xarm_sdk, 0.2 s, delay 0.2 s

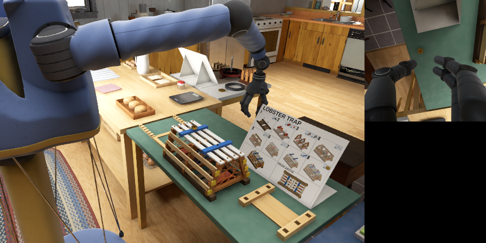R 963 -44 960, -4 0 -100, -100 7 4, 40, tips 0 -32 177, 15 30 178, -15 30 178. Camera 96 -1127 1575, 35 82 -45, 92 -39 1
arm.set_servo_cartesian([963.2, -44.4, 960.2, 177.6, -0.1, -94.1])
arm.set_gripper_position(222)
arm.move_thumb(0.0, -32.1, 176.7)
arm.move_index(15.2, 30.2, 177.8)
arm.move_middle(-15.2, 30.3, 178.1)

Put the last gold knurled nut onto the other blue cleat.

arm.set_servo_cartesian([983.8, -41.0, 886.0, 178.3, -0.3, -93.7])
arm.set_gripper_position(223)
arm.move_thumb(0.0, -31.5, 176.6)
arm.move_index(15.2, 30.3, 177.7)
arm.move_middle(-15.2, 30.4, 178.0)
